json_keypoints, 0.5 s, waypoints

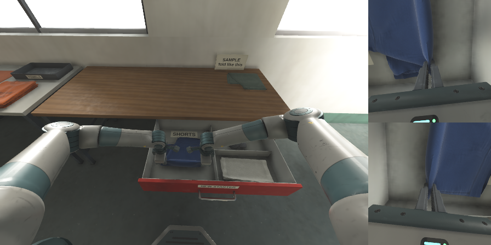R 532 -93 685, 11 0 -99, 99 0 11, 10. L 533 135 685, 10 0 -99, -99 0 -10, 8. Base. Head 2 46. Camera 137 3 1445, 69 2 -72, 4 -100 0
{"right": {"points": [518.7, -93.0, 803.9, 516.7, -93.0, 683.0, 546.3, -93.1, 686.2]}, "left": {"points": [520.3, 134.9, 804.2, 518.9, 134.6, 683.4, 546.5, 134.7, 686.2]}, "base": [0.0, 0.0, 0.000], "head": [0.035, 0.803]}

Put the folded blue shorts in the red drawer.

{"right": {"points": [498.3, -92.6, 783.2, 498.4, -92.6, 662.5, 523.9, -92.6, 665.3]}, "left": {"points": [499.6, 134.9, 782.9, 499.7, 134.5, 662.3, 524.1, 134.5, 664.8]}, "head": [0.038, 0.804]}
